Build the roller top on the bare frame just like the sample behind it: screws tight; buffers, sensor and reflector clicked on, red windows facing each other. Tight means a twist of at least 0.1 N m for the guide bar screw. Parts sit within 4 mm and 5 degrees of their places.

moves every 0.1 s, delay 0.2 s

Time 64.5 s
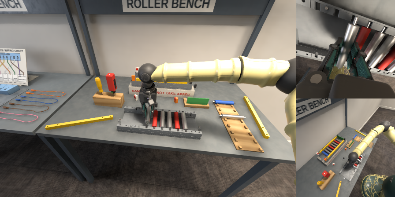C537 R503615372500600500599500489023e615542333

hold
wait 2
R501499500
hold
R501500499
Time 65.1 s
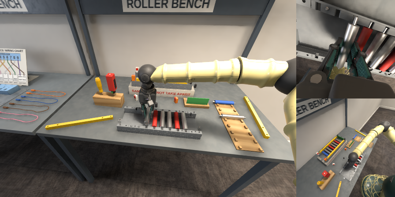C537 R503616372500600500599500489023e615542334

hold
hold
R499503500
R499508500
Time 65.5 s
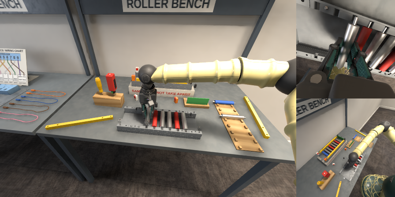C537 R503616372500600500599500489023e616542333

R500510500501499500500
R500510500
R500509499
R499509500
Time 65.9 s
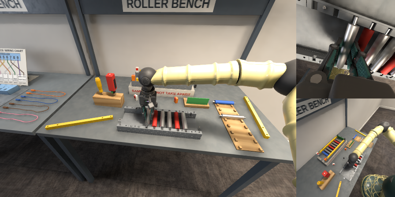C537 R503619372500600500599500490023e616543334

hold
R500502500
hold
hold
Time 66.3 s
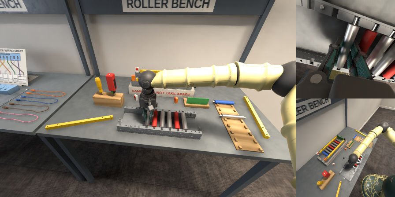C537 R503623372500600500599500490023e615545334

R500500500500500500514
R500500500500500500505
hold
hold
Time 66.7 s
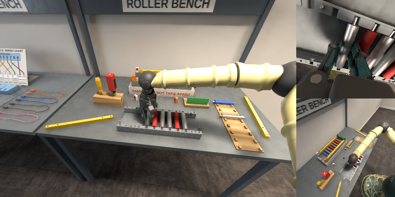C537 R503623372500600501599500490031e616545334

R500497500
R501487500
R505476500500501500500e504491495
R523473501500504500500e520491486
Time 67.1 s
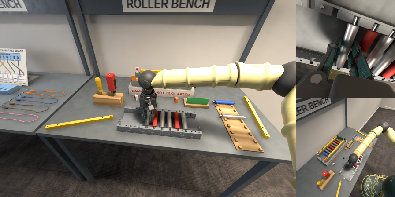C537 R503622372500600500599500490028e616545334

R544477503500507500500
R559485504500515500500
R564492504499522500500
R564496504499526499500
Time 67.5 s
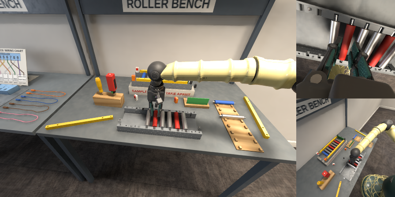C537 R516612373500600501598501482028e624541328

R564498504500528499500
R565500504500528499500e540504464
R566500504500528499500
R565500504499528499500
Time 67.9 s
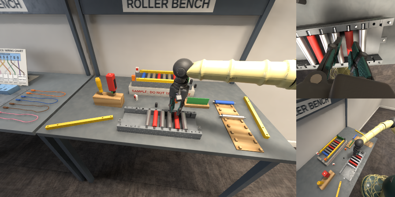C537 R544610375500600501584501445028e643540313

R564499504500528499500
R564500504500528499500
R565499505500528499500e526506465
R565500505500527499500e523509468
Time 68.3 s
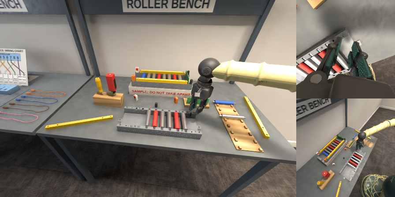C537 R572610377500600500554500416028e659542297

R564500505500527499500
R564501505500527499500
R563501505500526499500
R560504504500520499500
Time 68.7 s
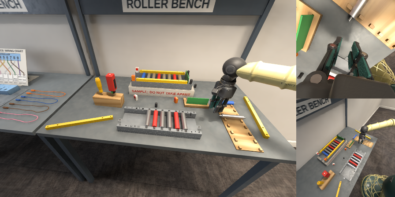C537 R600610379500600500516500401028e669545283

R553506504500513499500
R536511502500506499500
R518513502e505511495
R505509501e502508500
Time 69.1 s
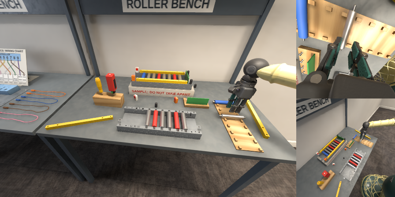C537 R625612381500600500489500401028e675548273

R501503501e500502501
hold
hold
hold
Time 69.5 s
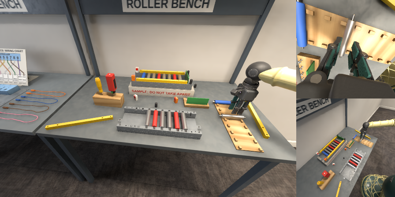C537 R628616381500600500489500401028e676550271

hold
R498499500
hold
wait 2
R501508499500500500505
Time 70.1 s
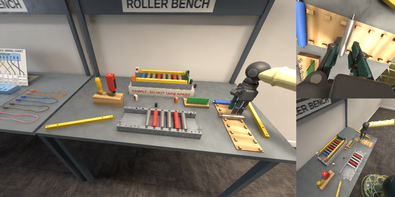C537 R628615381500600500489500401028e676550272

R503517499
R503523499
R503522499
R501519499
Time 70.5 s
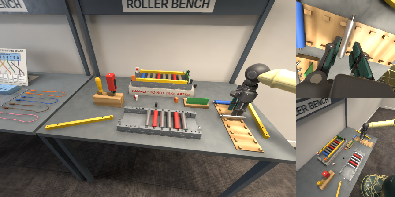C537 R629619381500600500489500401033e676551272

R500514500
R499508500
hold
hold
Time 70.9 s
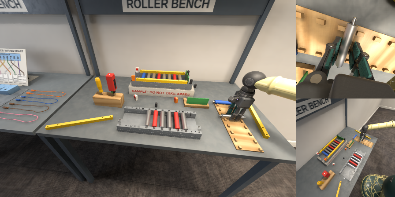C537 R629628381500600500489500401033e677554272

hold
hold
R499499500500500501467
hold
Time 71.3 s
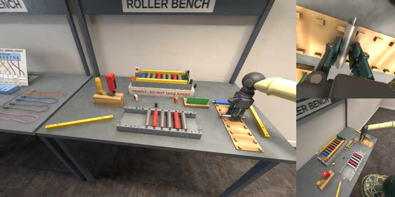C537 R629628381500600500489500401033e677554272

hold
hold
R499498500
R499487500
R495474500
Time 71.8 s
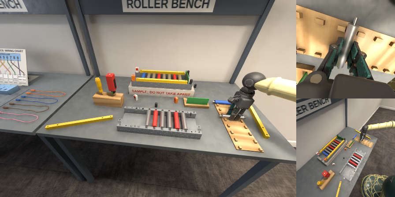C537 R629628381500600500489500401023e677555272

R480465499500497499500
R462465498500493499500
R447472498500487500500e489488518
R440482498500481500500
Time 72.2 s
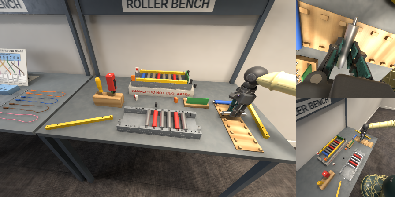C537 R626619381500600500491500400023e676551272

R437492497500477500500
R434496497499476501500
R434498497499475501500
R434498497500475501500
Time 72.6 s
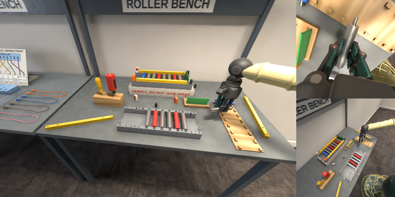C537 R601611379501600501517501401023e670545281

R434499497500475501500e476496534
R435500497500475501500e473498536
R435500497500475501500e470497536
R434499497500476501500e467496537
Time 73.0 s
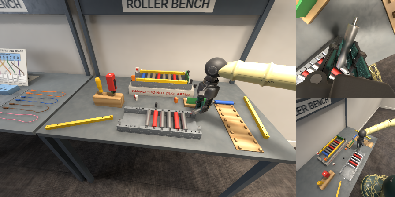C537 R573610378500600500551500414023e660542296

R434499497500476501500e464497537
R435500497500475501500e462498536
R435500497500475501500e458499536
R435499497500476500500e456500535
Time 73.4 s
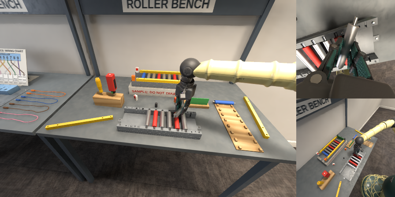C537 R545610376500600500579500439023e645540312

R435500497501476500500e455501533
R436502497501478501500
R440503498500483501500
R447505498500489501500
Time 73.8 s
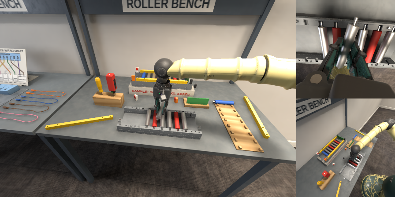C537 R517610375501600500596499472023e626540327

R462509498
R479512498
R493508500500500501500
hold
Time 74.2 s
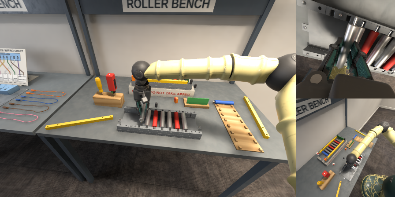C537 R495613373500600500599500489023e608541336

hold
hold
R500500500
hold
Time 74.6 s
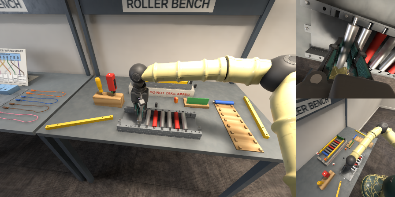C537 R493615374499600500599501489023e607542338

hold
R501500500
hold
hold
hold
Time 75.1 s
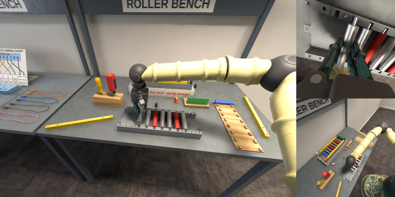C537 R493616374499600500599501489023e607542338

R499503499
R499508498
R499511498500500499500
R500510499
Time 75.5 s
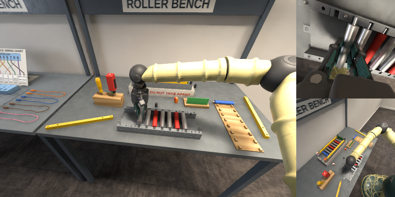C537 R493617374499600500599501489023e607543338

R500509499
R500509500
hold
hold
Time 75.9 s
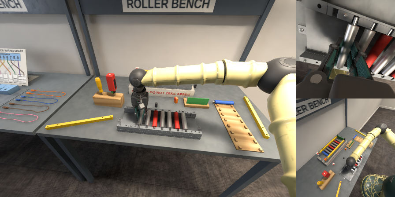C537 R493622373500600500599500489023e606544339

R500499499
hold
hold
hold
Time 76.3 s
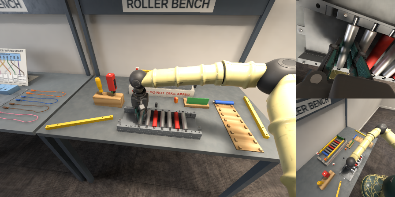C537 R493622373500600500599500489023e606545339

hold
R499499500
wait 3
R500499499500500500514
R500500499500500500505
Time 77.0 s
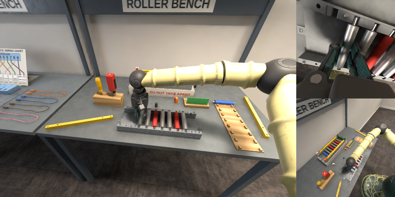C537 R493622373500600500599500489023e606545339

R500500500
hold
R500493500
R500481500
